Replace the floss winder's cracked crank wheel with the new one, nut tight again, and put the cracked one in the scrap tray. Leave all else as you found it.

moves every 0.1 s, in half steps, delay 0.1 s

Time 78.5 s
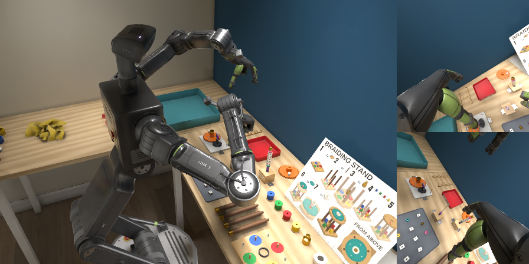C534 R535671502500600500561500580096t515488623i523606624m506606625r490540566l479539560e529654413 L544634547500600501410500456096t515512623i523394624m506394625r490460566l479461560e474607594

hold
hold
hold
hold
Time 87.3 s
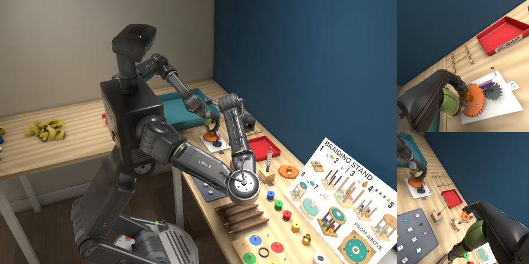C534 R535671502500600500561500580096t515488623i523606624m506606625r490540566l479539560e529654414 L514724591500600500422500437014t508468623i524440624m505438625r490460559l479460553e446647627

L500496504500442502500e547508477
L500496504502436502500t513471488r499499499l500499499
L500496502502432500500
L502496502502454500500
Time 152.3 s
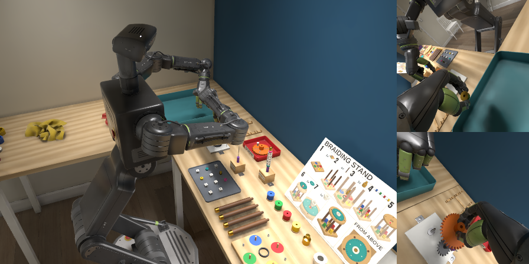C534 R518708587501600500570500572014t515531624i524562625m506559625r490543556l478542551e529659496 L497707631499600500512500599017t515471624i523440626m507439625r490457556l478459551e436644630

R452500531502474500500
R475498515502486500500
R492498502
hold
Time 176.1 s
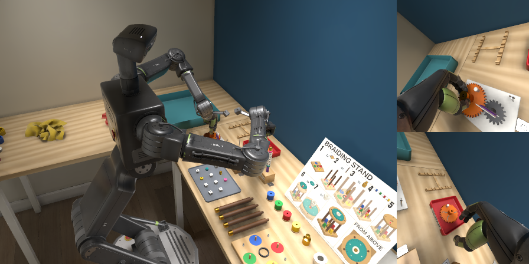C534 R567707545499600500554500584040t515519624i523574626m506575625r490540566l478539560e540657450 L514724591499600500452500412016t516469624i523439625m507437625r490457556l478458551e461634619

L498498500498620498500e388518566
L498498502498622498500
L498498502500602498500i500504499
L498496502500558496500
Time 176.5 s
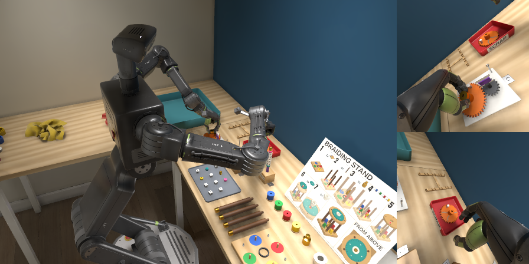C534 R567707546500600500554500584040t515519624i523574626m506575625r490540566l478539560e540657450 L513724591499600501403499476016t515469624i524439625m507437625r490457556l478458551e442634629

hold
hold
hold
L500496502t498490497i499502499m500505498
L500494502500498500500t500498500i500501500m500501500e496508502
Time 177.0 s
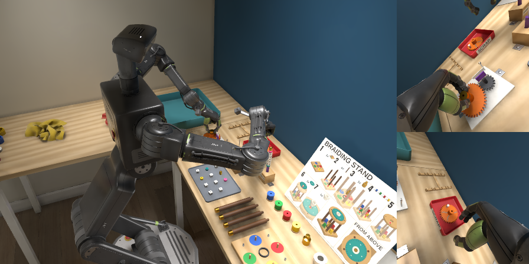C534 R567707546500600500554500584040t515519624i523574626m506575625r490540566l478539560e540657450 L513724591500600501401500485016t515469624i524439625m507437625r490457556l478458551e440634629

L500494502500490500500t500502500i500498500m500498500e494516504
L500492502500476500500t500504500i500496500m500496500e498530502
L498494500500442500500i500496500e518540497
L498498498500410500500
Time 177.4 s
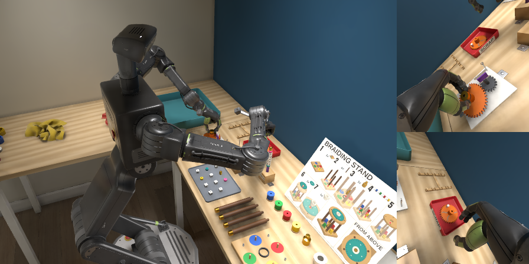C534 R567707546500600500554500584040t515519624i523574626m506575625r490540566l478539560e540657450 L514723592500600501404500471023t515473625i524436625m507434625r490457556l478458551e440639629

L498500496500394500500r500501501l500500501
L500496496500386500500i500499500r500502504l500502504e593522453
L498494496502382500500i500499500
L498496498502382500500i500499500r500501504l500500503
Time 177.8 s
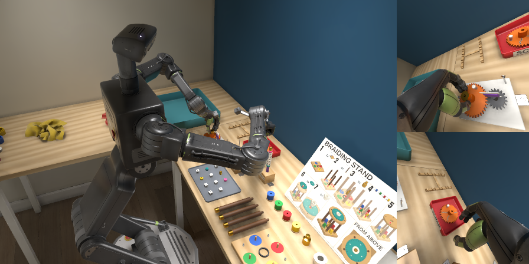C534 R567707546500600500554501584040t515519624i523574626m506575625r490540566l478539560e540657450 L514723591500600500453500412026t515474624i524434625m507433625r490458558l478459553e457646621

L496498498502382500500i500499500r500501504l500500502e569520448
L496500498502382502500r500501504e571486442
L498498498502384502500r500500502l500500502e563466445
L500496498502382500500r500500502e544472456
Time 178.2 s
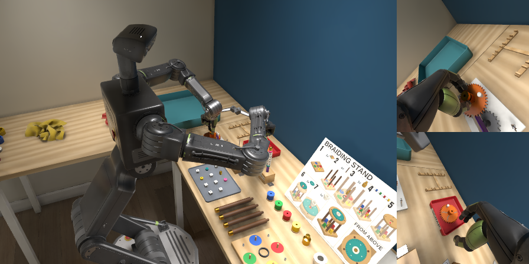C534 R567707546500600500554500584040t515519624i523574626m506575625r490540566l478539560e540657450 L513723591500600500537500407026t515474624i524433625m507432625r490460563l478460556e471645610

L498498498500382500500r500500502l501500502e530500470
L498496500500382500500m499500500r500500502l501502503
L496498500500384500500
L498496500500384500500l500501501
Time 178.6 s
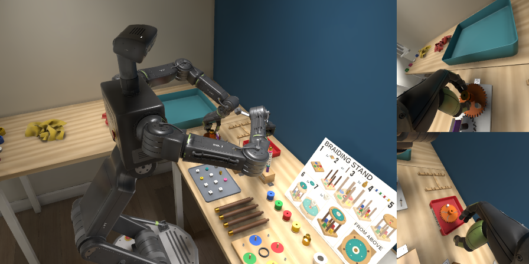C534 R567707545499600500554501584040t515519624i523574626m506575625r490540566l478539560e540657450 L513723591500600500595500469026t515474624i524433625m506432625r490460566l478461559e474647607

L496498500500384500500
L496498500500384500500
L498500500500384500500
L498502500502384500500
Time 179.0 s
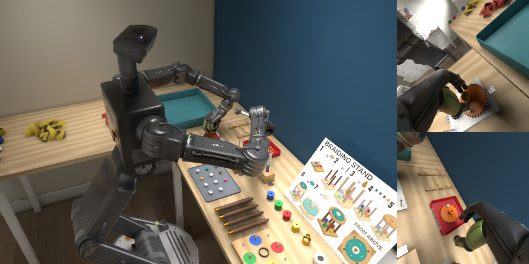C534 R567707546500600500554500584040t515519624i523574626m506575625r490540566l478539560e540657449 L513723591500600500585500553026t515474624i524433625m506432625r490460566l478461559e466651614

L496502500502384500500
L496502498500388498500
L498500498500422498500
L498498498500468498500
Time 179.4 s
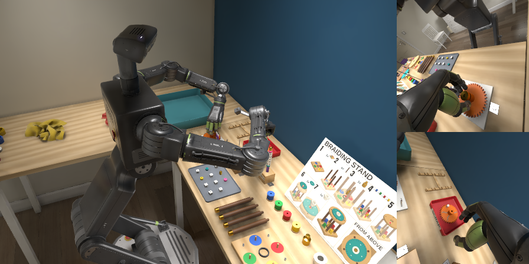C534 R567707546500600500554500584040t515519624i523574626m506575625r490540566l478539560e540657449 L513724591499600500519500598026t515474624i524433625m506432625r490460566l478461559e451652624

hold
hold
hold
hold
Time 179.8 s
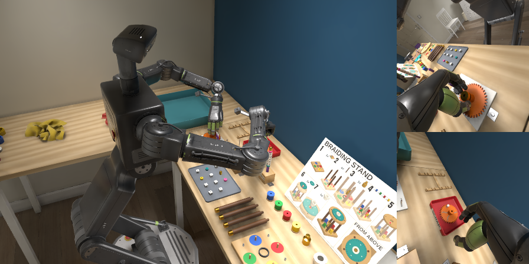C534 R567707546499600500554501584040t515519624i523574626m506575625r490540566l478539560e540657450 L514724591500600500512500599027t515474624i524433625m506432625r490460566l478461559e450652624

Lt500495500i500504501m500505500
hold
Lt500499500i500505500m500505500
Lt500496499i499501499m500501499l501500500
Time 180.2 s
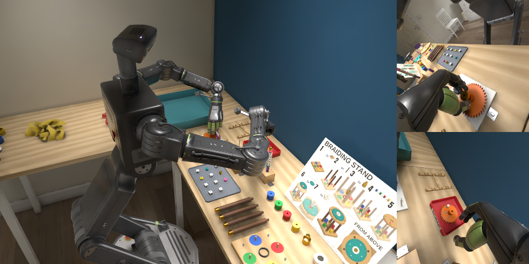C534 R567707546500600500554501584040t515519624i523574626m506575625r490540566l478539560e540657450 L513723591500600500512500599020t515472625i524437625m506437625r490460566l478461559e450652624

Lt501490497i499503498m500502498r500500498l501500499
Lt501484495i499505498m500505497r500500497l501500497
L498498498500518500500t501483495i499507498m500506497
L496498498500564500500m500506498r500500497l501500497
L496498498500602500500r500500497
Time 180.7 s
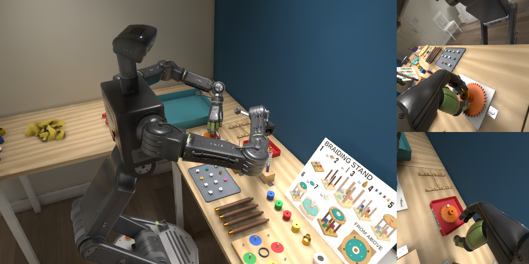C534 R567707546500600500554501584040t515519624i523574626m506575625r490540566l478539560e540657450 L513724591501600500532500595017t515470624i524438625m506438624r490460562l479461556e455653622

L496498498500618500500i499507498l500500498
L496498498500620500500r500500497l500500498
L496498498500620502500
L496498500500620502500r500499497l500499498
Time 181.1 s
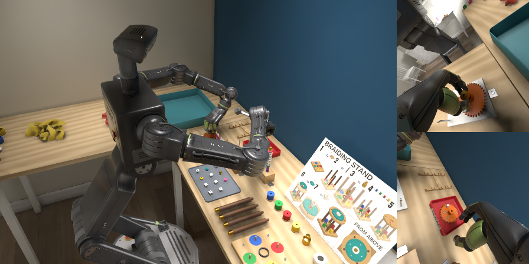C534 R567707546500600500554501584040t515519624i523574626m506575625r490540566l478539560e540657449 L513724591500600500593500536017t515470624i524438625m506439624r490460559l479461554e469652611

L496498500500620500500e538462466
L496498500500622498500
L496498502500620500500r499499499l500499499e511458491
L496498502500618500500
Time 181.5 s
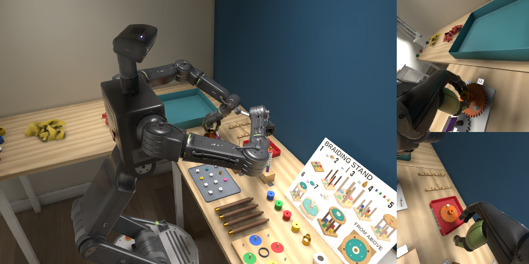C534 R567707545499600500554501584040t515519624i523574626m506575625r490540566l478539560e540657449 L513724591500600500587500450017t515470624i524438625m506439624r490459557l479460552e474644607

L498498502500620500500
L498498502500620500500r500499499l500499499
L498498502500618498500
L498498502498618498500
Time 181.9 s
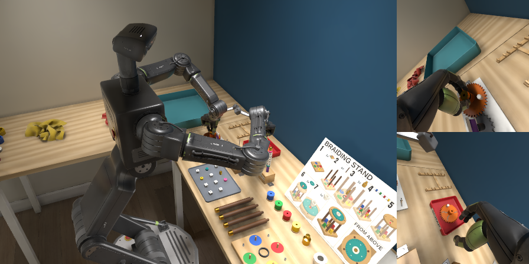C534 R567707545499600500554500584040t515519624i523574626m506575625r490540566l478539560e540657450 L513724591500600500516500401017t515470624i524438625m506439624r490458556l478458551e471637611

L498498502498618500500e443482547
L498498500498618500500e421502562
L498498500498618498500e400516569
L500498500498620498500e386524566
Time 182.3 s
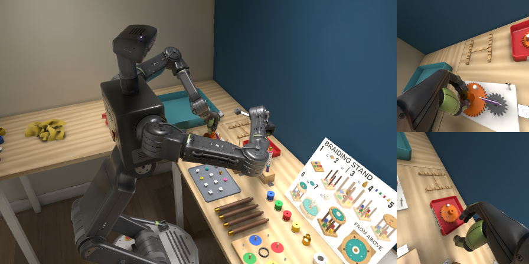C534 R567707546500600500554500584040t515519624i523574626m506575625r490540566l478539560e540657450 L513724591499600500434499425017t516470624i524437625m506439624r490458556l478458551e455635623

L500498500498620498500
L500498500498600496500
L500498500498556496500
Lt500487496m500505498r500499500
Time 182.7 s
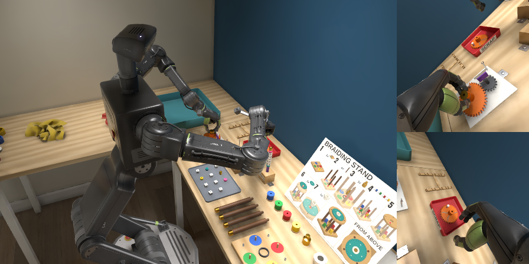C534 R567707546500600500554500584040t515519624i523574626m506575625r490540566l478539560e540657450 L513724591500600500401500484017t516469624i524437625m506438624r490458556l478458551e439635630

Lt499491498i499506499m500503499
hold
hold
L500498498t500489497
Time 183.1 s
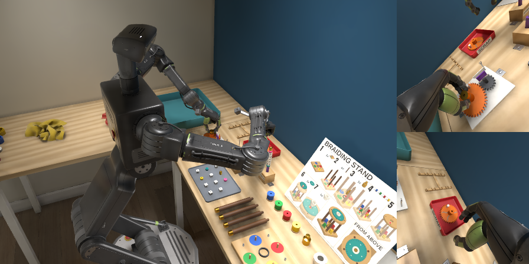C534 R567707546500600500554500584040t515519624i523574626m506575625r490540566l478539560e540657450 L513724591500600500401500484017t515470624i524438625m506438624r490457556l478458551e439635630

hold
L502498498
hold
Lt500488497i499505498
Lt501486496i499506498m500504499
Lt501487496i499505498
Lt500495499i500502500m500501500
L500496498t500501500i500499500m500499500e496510502
L500494498500492500500t500503500i500497500m500497500e496518502
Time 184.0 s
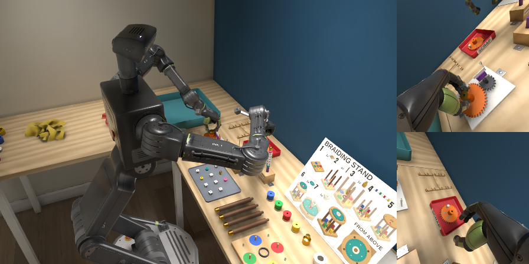C534 R567707546500600500554500584040t515519624i523574626m506575625r490540566l478539560e540657450 L514724591500600500401500484019t515472625i523438625m506438625r490457556l478458551e438636630

L500494498500480500500t500503500i500496500m500495500e498528502
Re500500502 L500496498502450502500e516540495
L498498498502418502500m500498500
L498498496500396500500
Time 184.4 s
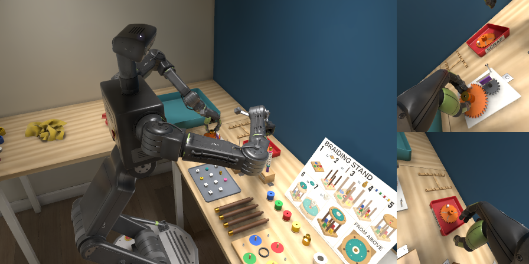C534 R567707546500600500554501584040t515519624i523574626m506575625r490540566l478539560e540657450 L514723591499600500413499451026t515475625i523434625m506434625r490457556l478458551e442643629

L498496498502386500500i500499500m500499500r500500503l500501501e592518457
L498496498502382502500r500500504l501502505
L500494498502382500500t500499500i500499500r500501504l500501504
L496498498502382502500r500503506l501502504e573518446
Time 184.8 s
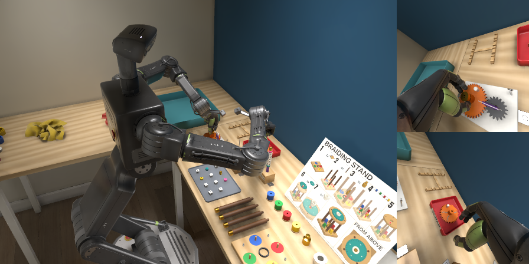C534 R567707546500600500554500584040t515519624i523574626m506575625r490540566l478539560e540657450 L514723591501600499480499402027t515475625i523433625m506433625r490457560l478460555e459649619

L496500498502384504500m500499500l501501504e573484442
L498498498502382502500l501501504e567462444
L498496500502382500500r500500502l500500502e553474453
L498496500502382500500l500500501e534492466
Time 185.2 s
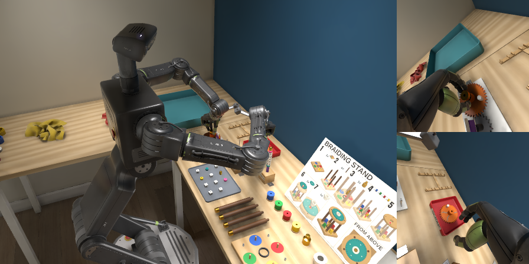C534 R567707546500600500554500584040t515519624i523574626m506575625r490540566l478539560e540658450 L513723591500600500562500422027t515474625i523433625m506432625r490460565l479461559e473644609

L498496500500384502500r500500501e517502479
L498496500500384500500
L496500500500384500500
L496498500500384500500
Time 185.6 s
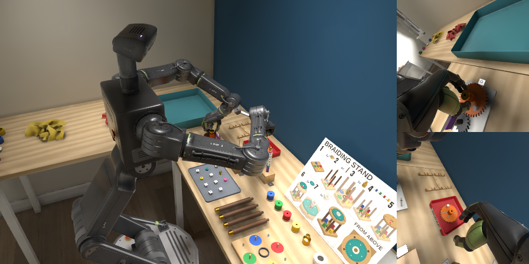C534 R567707546500600500554500584040t515519624i523574626m506575625r490540566l478539560e540657450 L514723591500600500600500497027t515474625i523433625m506432625r490460566l479461559e474647607

L498498500500384500500
L498500500500384500500
L496502500500384500500
L496502500500384500500
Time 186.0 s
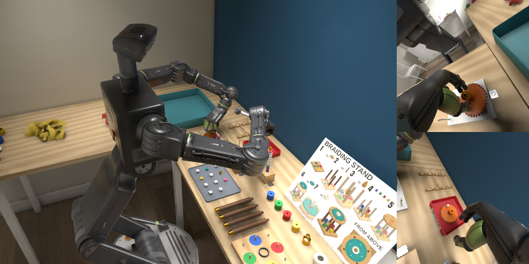C534 R567707546500600500554500584040t515519624i523574626m506575625r490540566l478539560e540657449 L514723591500600500567500574027t515474625i523433625m506432625r490460566l479461559e464651616

L498502498500384500500
L498500498500414500500
L496498498500460500500
hold
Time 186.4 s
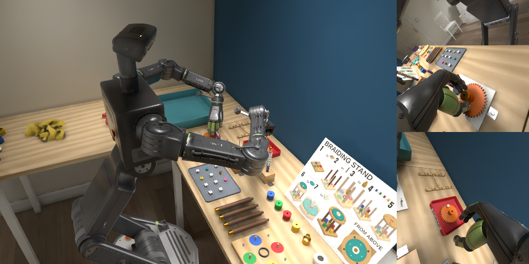C534 R567707546500600500554500584040t515519624i523574626m506575625r490540566l478539560e540657450 L513724591499600500512500599027t515474625i523433625m506432625r490460566l479461559e451651624

hold
Lt500498500i500501500
L498498498t500494500i500505500m500504500
hold
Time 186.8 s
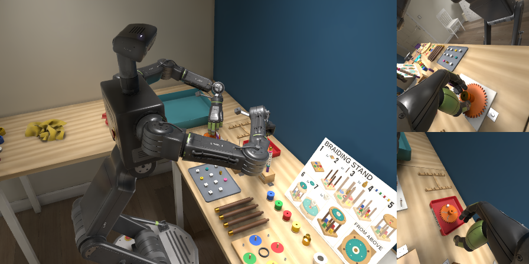C534 R567707546500600500554501584040t515519624i523574626m506575625r490540566l478539560e540657450 L514724591499600500512500599024t515472625i523434625m506433625r490460566l479461559e451651624

Lt500499500i500505500m500504501
Lm500504500
Lt501493498i500502499m500501499
Lt502485496i499504498m500503498r500499498l500499498
Lt502480494i499507497m500505497r500500497l501500497
